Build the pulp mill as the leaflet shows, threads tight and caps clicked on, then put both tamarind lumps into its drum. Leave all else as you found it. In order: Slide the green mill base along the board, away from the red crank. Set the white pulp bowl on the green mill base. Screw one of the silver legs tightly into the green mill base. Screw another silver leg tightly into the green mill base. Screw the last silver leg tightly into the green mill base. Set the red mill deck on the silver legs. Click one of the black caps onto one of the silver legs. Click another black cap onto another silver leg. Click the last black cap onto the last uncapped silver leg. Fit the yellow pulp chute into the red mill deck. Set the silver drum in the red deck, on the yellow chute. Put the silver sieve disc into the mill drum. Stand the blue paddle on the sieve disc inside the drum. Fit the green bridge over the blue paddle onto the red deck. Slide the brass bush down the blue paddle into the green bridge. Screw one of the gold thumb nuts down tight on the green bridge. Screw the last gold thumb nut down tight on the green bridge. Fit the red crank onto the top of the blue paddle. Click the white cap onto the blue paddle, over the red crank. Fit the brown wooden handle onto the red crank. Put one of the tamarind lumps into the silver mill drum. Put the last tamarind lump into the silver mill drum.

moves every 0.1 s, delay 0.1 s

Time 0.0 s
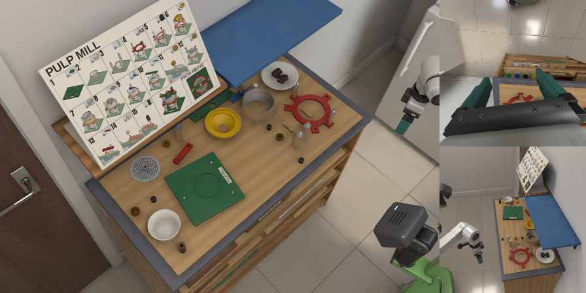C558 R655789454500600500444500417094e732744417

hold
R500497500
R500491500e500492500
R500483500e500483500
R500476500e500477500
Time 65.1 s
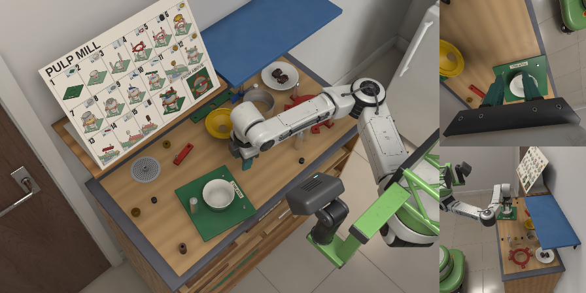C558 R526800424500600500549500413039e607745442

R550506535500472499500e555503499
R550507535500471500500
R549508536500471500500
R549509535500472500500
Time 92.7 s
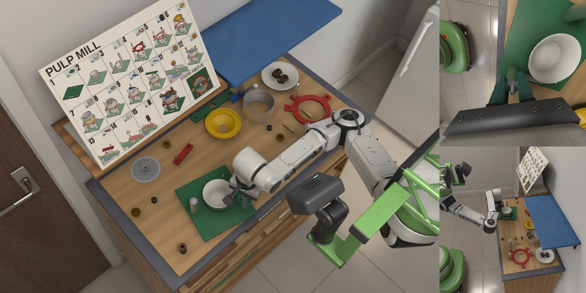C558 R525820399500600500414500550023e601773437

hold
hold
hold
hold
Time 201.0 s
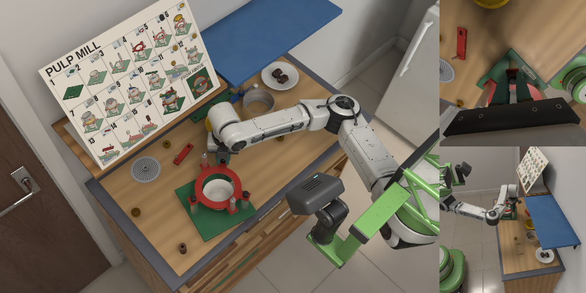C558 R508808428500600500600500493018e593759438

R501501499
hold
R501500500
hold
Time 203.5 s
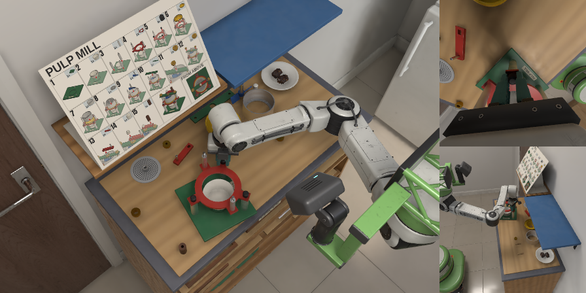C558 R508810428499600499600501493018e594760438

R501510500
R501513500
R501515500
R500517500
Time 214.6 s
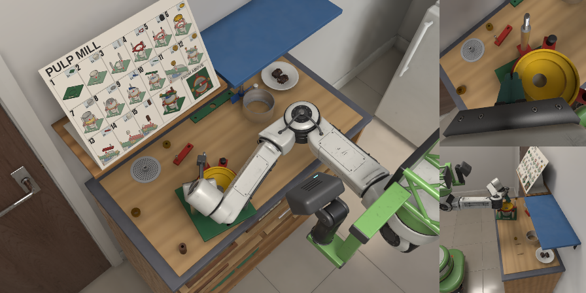C558 R488807406489582556598500520004e562749425

hold
hold
R500499500e500496500
R500499500500501500510e498491501
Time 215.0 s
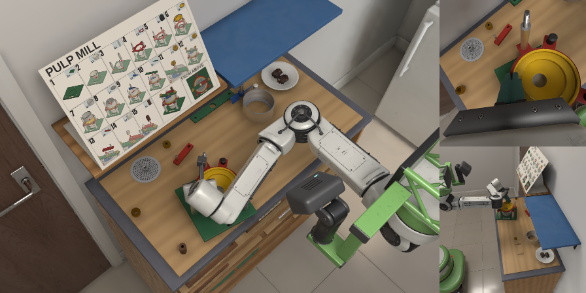C558 R488808406489582556598500520004e562748425

Re498493499
R500499500500500500500
hold
hold
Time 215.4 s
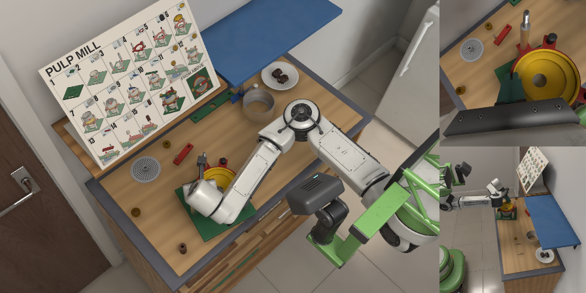C558 R488808406489582556598500519004e562746425

hold
hold
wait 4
R501496498e499494500
R502493496500500500506e499488500
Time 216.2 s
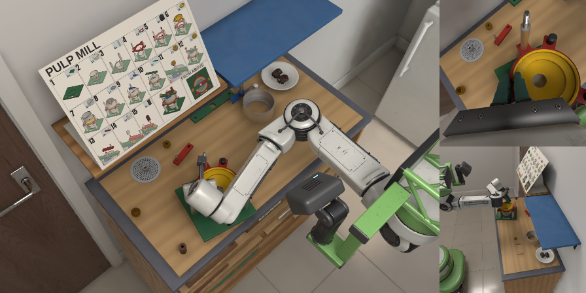C558 R488807406489582556598500519014e562746425

R504489500500499500500e504485503
R508487506500498500500
R515482515500498500500
R521478522
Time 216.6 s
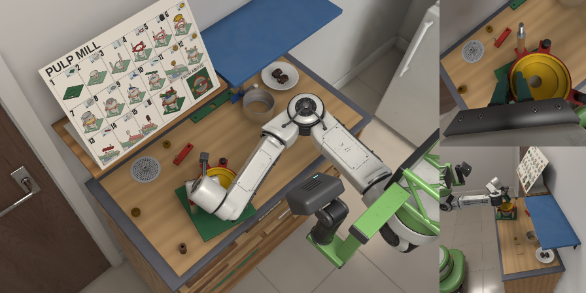C558 R491803407488582556598500521020e564741426

R528478532500499500500
R532483540500498500500
R532494548500498500500e552490522
R530505552500497500500
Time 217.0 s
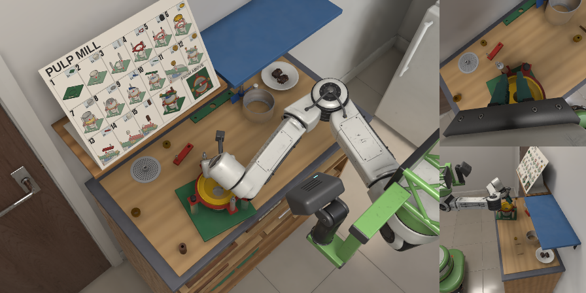C558 R503795422486582556597500524020e579736434

R527514553500497500500
R524518553500496500500
R522520554500496500500
R522520554500496500500
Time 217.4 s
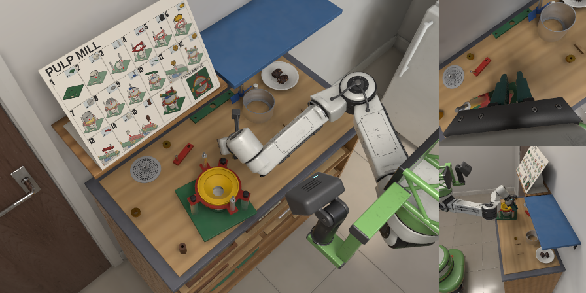C558 R512800441484582555596500528020e600737441

R521520554500496500500e536509504
R520520554500495500500e532506502
R519519555500495500500
R519519554500495501500
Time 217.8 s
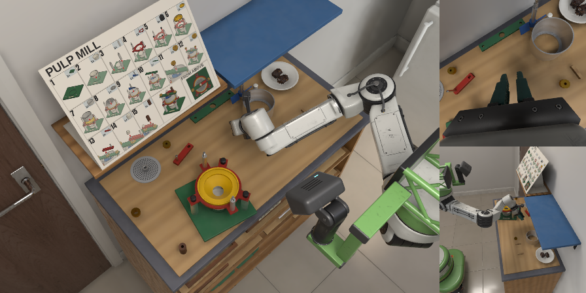C558 R522810467480582553594500535020e615741442

R518517551501495501500
R516515545501495500500
R511511534500496500500
R507508522500497500500
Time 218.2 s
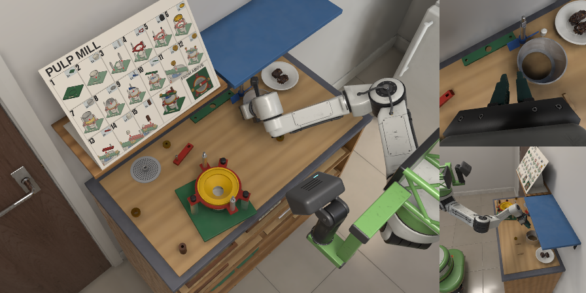C558 R529816485477582552591500540020e624745442

R503504510
R501501503500499500500
hold
hold
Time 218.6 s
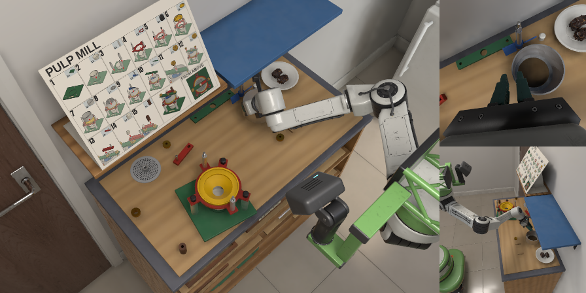C558 R531818491475582551590500544020e626746442

hold
R498505504501500501500
R497511508
R496516510
R495516510
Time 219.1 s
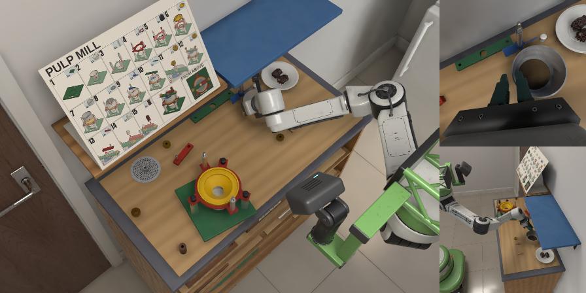C558 R530821493475582552590500544020e625748442

R495513508
R498508505
R499503502
hold
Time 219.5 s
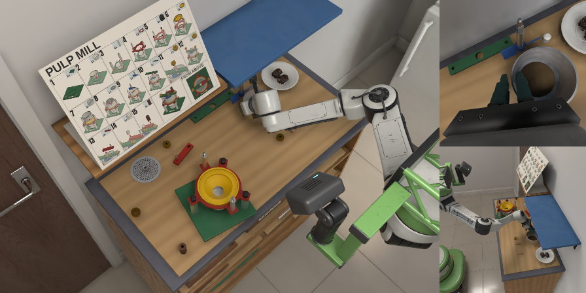C558 R529826496475582552590500543020e622752442

hold
R500499500500500500480
hold
hold
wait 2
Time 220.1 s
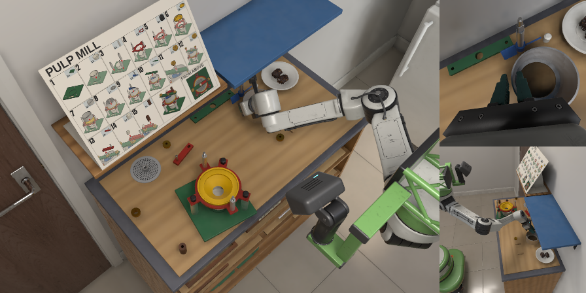C558 R529826496475582552590500544020e622753442

hold
hold
hold
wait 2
R500497498
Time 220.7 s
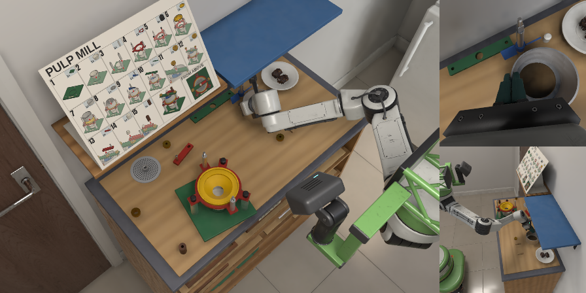C558 R529826497474582552590501543007e622753442

R499494496
R496490490
R493487481e497488501
R489483469
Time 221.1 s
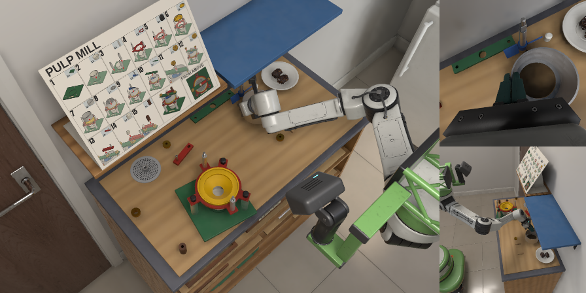C558 R527824493474582552590501543007e622752442

R486478460
R484475452
R484473448
R485471446
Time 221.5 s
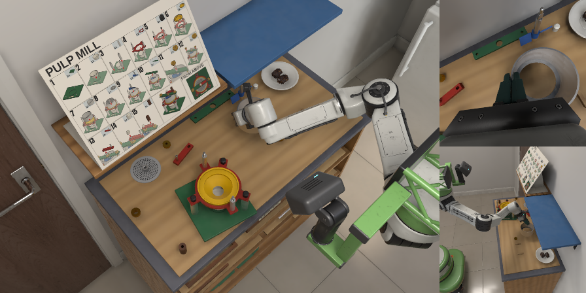C558 R521815476474582552590501543007e620746442

R487471445
R488470445e483479499
R489470445e480478498
R490470445e475480496
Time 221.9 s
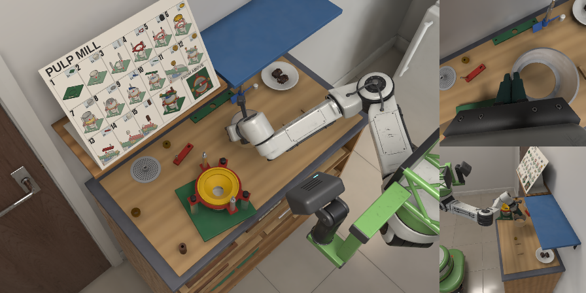C558 R516803453474581552590501544007e614739442

R489471444e472481495
R486475444e466483493
R481480444
R474489444
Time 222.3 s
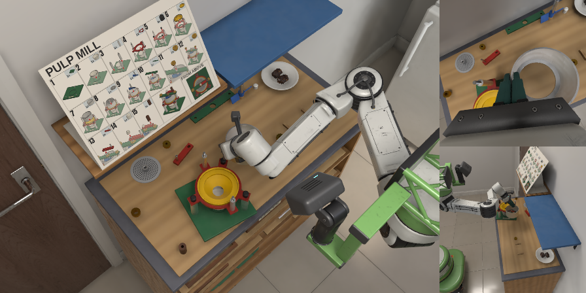C558 R511793433474582552590501544007e602731440

R469497446
R466503452
R468505459e452503479
R475506470
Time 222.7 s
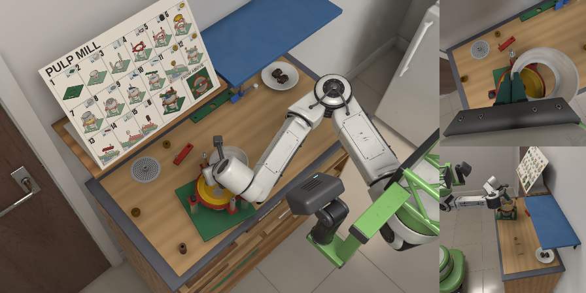C558 R497791409475582552590500543007e580731434

R483505481
R491503491
hold
hold
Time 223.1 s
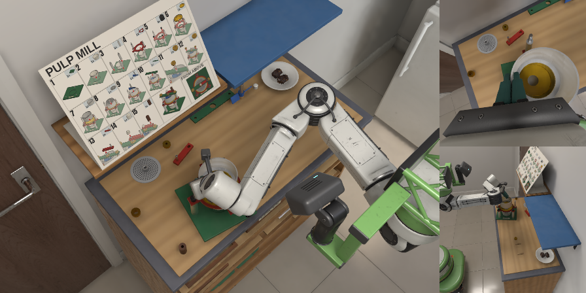C558 R490793402474582552590501543007e569733428

hold
hold
R501507501
R501514502
R501514501
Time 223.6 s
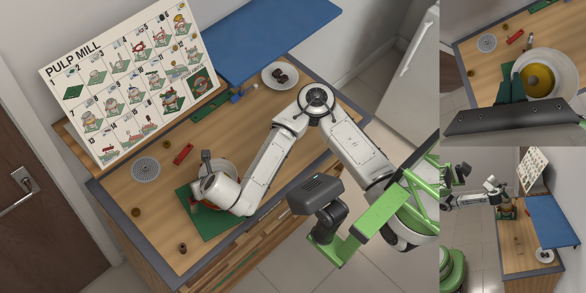C558 R491795402474582552590501544007e569734428

R500509500
hold
R500501500
hold
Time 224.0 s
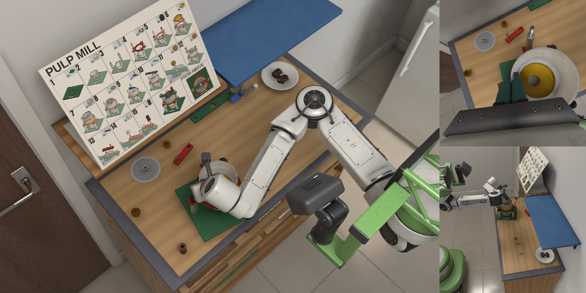C558 R491799403474582552590501543007e569736429

hold
R501501500500500500510
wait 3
R500500500
hold
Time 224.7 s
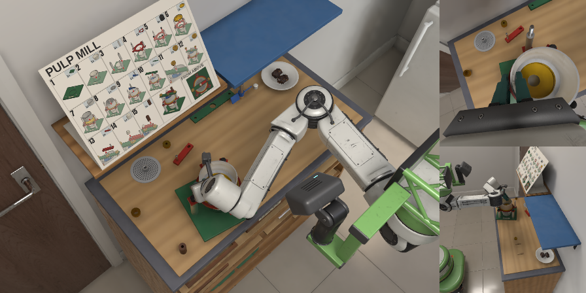C558 R491799403474582552590501544017e569737429

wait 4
R501498499
R502494497
R503491495
R503490494
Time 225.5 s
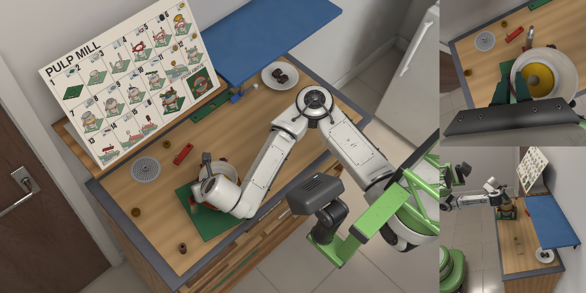C558 R491798402474582552590501544017e569736429

R503491493
R503491494
R502492495
R501492497
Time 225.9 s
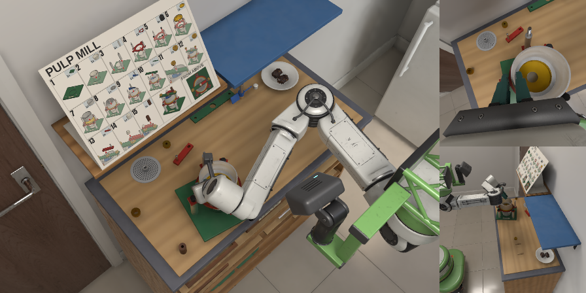C558 R492794400474582552590501544017e568734428

R498493499499499500519
R493493503499498500500
R484494510499496500500e500495499
R471495517499493499500e499496499
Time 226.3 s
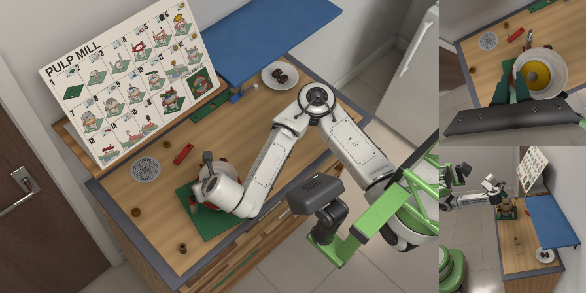C558 R491791399474582551589501545017e569733428

R462503524498490499500e495503497
R457516527498489499500
R459531528498488499500
R465543525498487499500
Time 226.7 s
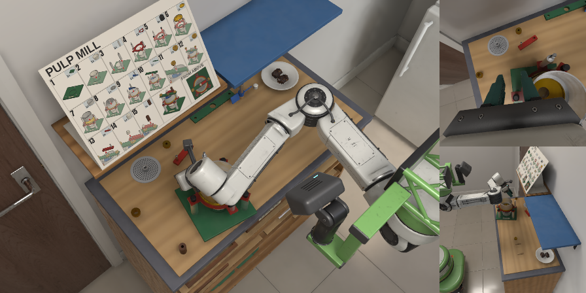C558 R477793409469584545583501555036e567734427

R471550522498486499500
R473553521498485498500e494530496
R471550524497482497500
R467544527497478497500
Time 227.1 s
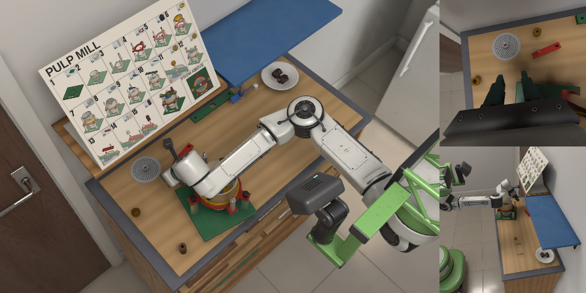C558 R463812419464586536571500570036e564746426

R465534528497477497500
R466522527498479497500
R469511524499481497500
R475505519499485497500
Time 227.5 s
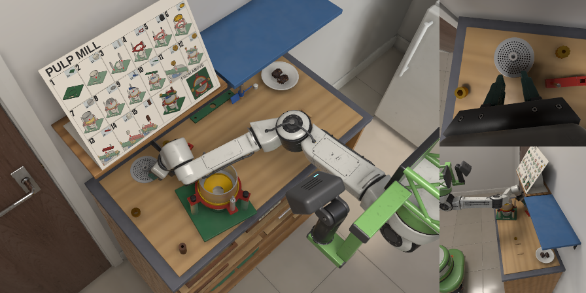C558 R449827430460589521547500588036e556754420

R483502512499490498500
R492501505
hold
hold
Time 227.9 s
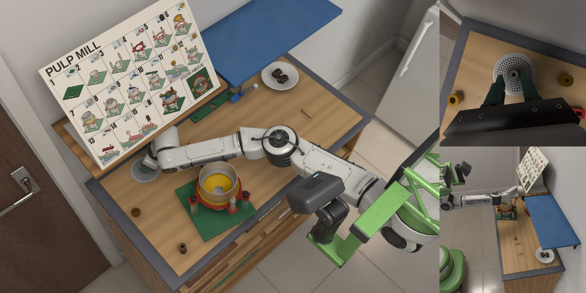C558 R442829436461591513532500595036e548757410

hold
hold
R497507502
R493514504500499501500
R492516503
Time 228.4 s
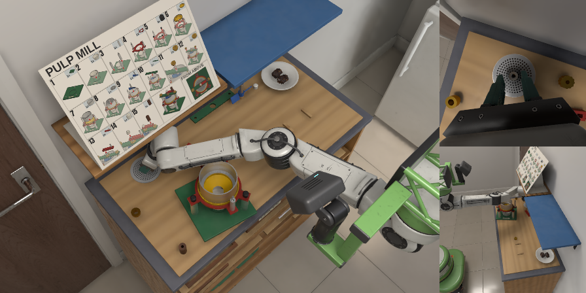C558 R441829436460591513533500594036e547758409

R495511503
R498506501
hold
R500499500501501500500
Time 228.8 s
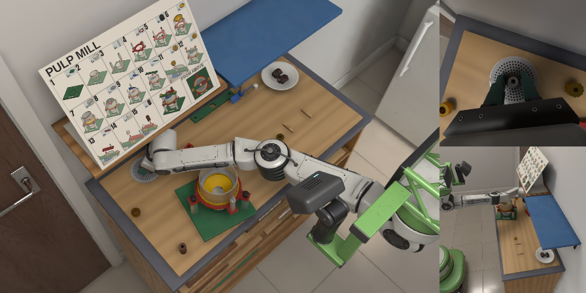C558 R439835437460591513532501595036e542762403

R500499500501501500464
hold
hold
hold
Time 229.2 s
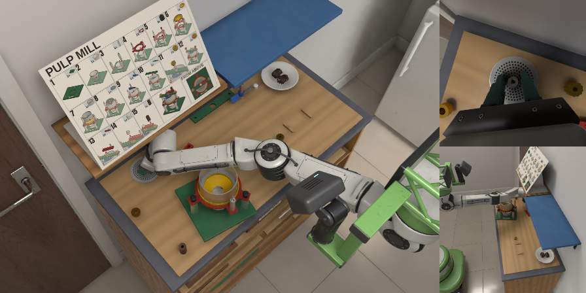C558 R439835438460590514533500595036e543762403

hold
hold
R500500500
hold
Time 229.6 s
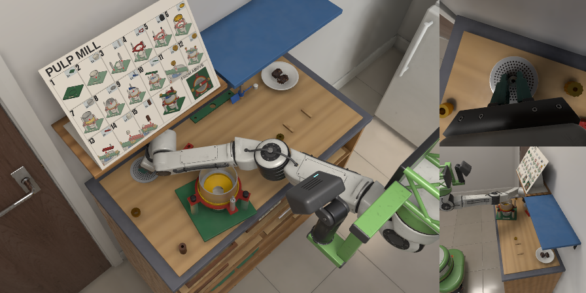C558 R439835438460590514533500595019e543762403

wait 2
R501497499
R502495498
R505493495
R508493490
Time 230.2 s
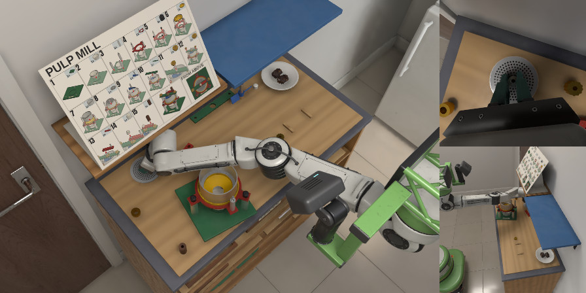C558 R439834437460590514533500595019e543762404

R513491484e521486528
R518489478e522483529
R525483470e525480530
R529476462499499500500e526477528
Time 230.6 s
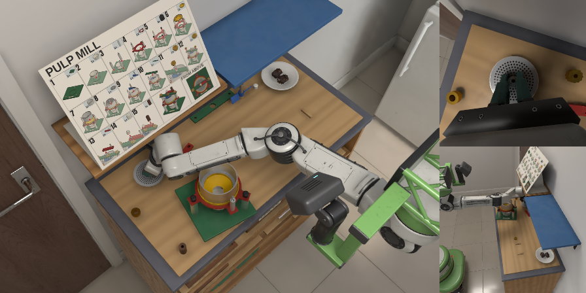C558 R444831431460590514533499595019e551757415

R531472459e526475524
R530466459
R527461461
R524454465
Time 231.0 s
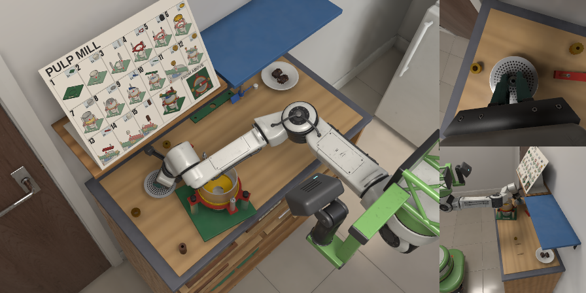C558 R456819415459590514532500595019e562747425

R523450473e514465507
R524447481e515463506
R529449493e522464508
R537456502e533469512
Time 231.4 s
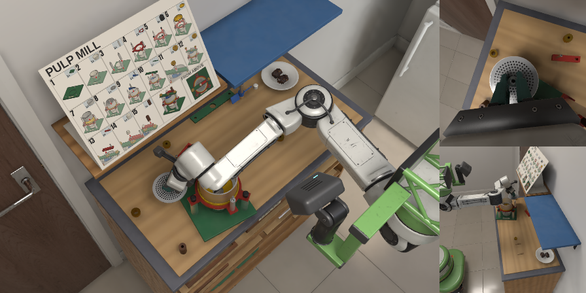C558 R467799403459590514532500595019e569733428

R547469510e544475516
R554483511
R554497510
R549504507
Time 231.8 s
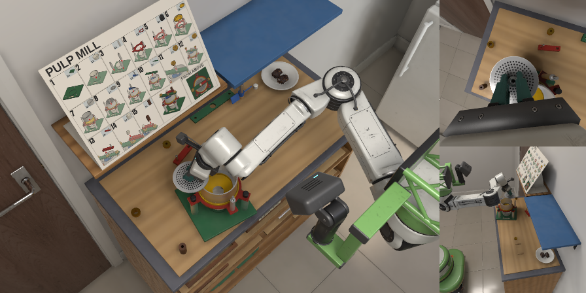C558 R482787405459590514532500595019e586723434

R537507504
R525507502
R512504501
R504501500
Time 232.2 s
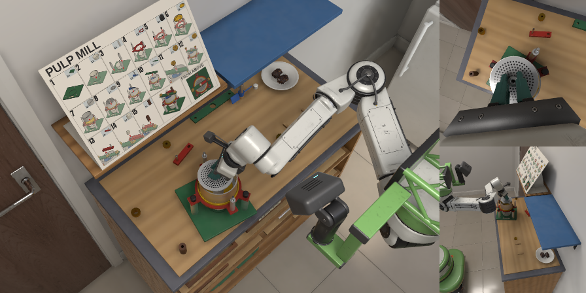C558 R502789407459590513532500595019e601724439

hold
hold
hold
R500506500
R501513500
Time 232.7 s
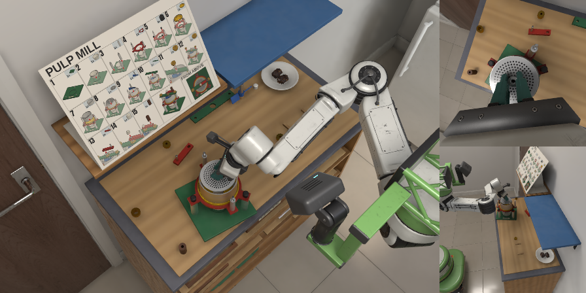C558 R503789407460590513532500595019e602724439

R501517501e498508501
R501518500
R500518500
R500519500
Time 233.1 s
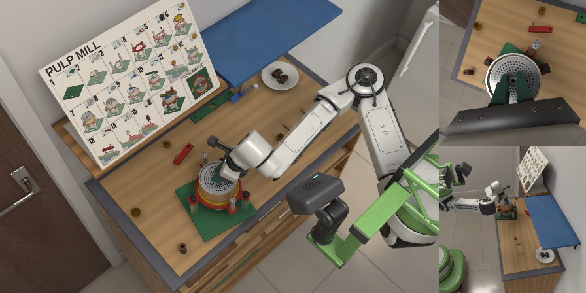C558 R503796407460591513532500595019e601727439

R500519500
R501518499
R501513500
R500508500
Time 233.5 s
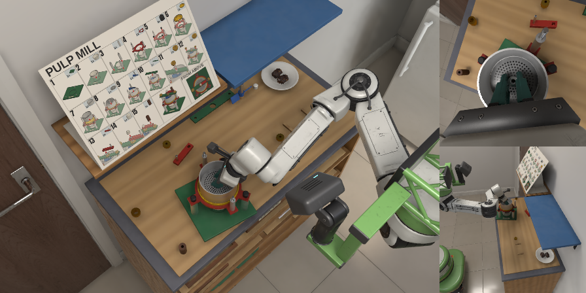C558 R503804407460590513532500595019e600734440

R500503500
hold
hold
R500500500500500500514
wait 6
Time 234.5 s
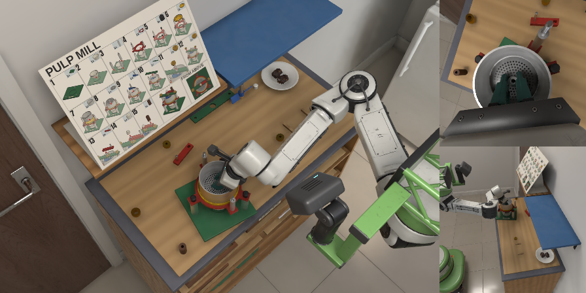C558 R503806407460590513532500595019e600735440

hold
hold
hold
hold
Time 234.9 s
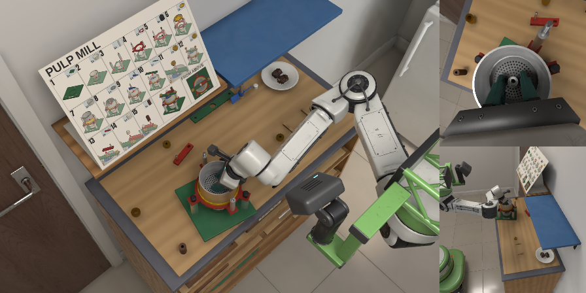C558 R503806407460590513532500595033e600735440

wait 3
R501499500
R503493499
R505486499501501500497
R504477502501501501500
R501471508500503501500
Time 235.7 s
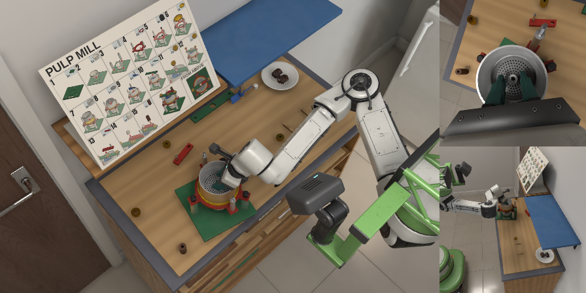C558 R504802407459590515533499595033e601733440

R502467521501507503500
R505469533503513506500
R510481546504518508500
R514496554505521509500e529508504
